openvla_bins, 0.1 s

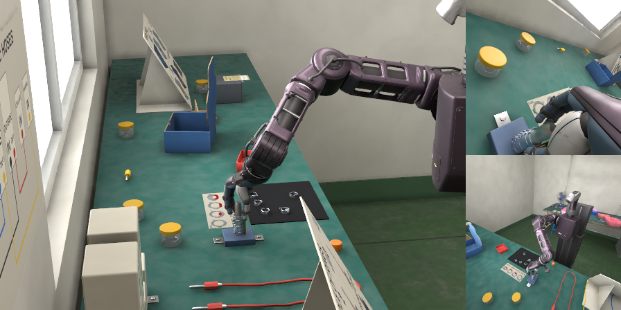R 12 129 1709, 2 93 37, -58 -29 76, 30, tips 12 18 104, 20 61 105, 5 61 105, -9 34 52, -18 34 46. Base. Camera 819, -2 -93 -37

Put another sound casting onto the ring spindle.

128 126 127 128 128 128 96 128 128 128 128 128 128 128 128 128 128 128 128 128 128 128 128 128 128
